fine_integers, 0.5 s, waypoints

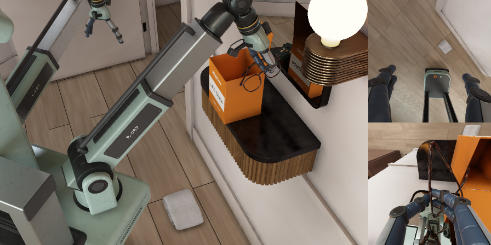R 420 -566 1343, 20 -36 -91, 67 73 -15, 0, tips 0 -6 145, 12 10 146, -12 11 146. L 682 170 1100, 0 0 -100, 0 -100 0, 126, tips 0 75 145, 12 -74 147, -12 -74 147. Camera -592 -784 2146, 64 31 -71, 40 -91 -4
41961,-56645,134254,9682,26183,-3975,0,0,-579,14510,1152,963,14636,-1151,1062,14614,68217,16956,110027,-31411,0,9,12610,0,7515,14544,1152,-7410,14652,-1151,-7410,14652

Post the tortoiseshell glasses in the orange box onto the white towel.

51440,-47359,132554,4296,26580,-1588,0,0,664,13890,1152,-29,14242,-1152,79,14219,68234,16939,110019,-31415,2,5,12610,0,7515,14544,1151,-7410,14652,-1152,-7410,14652
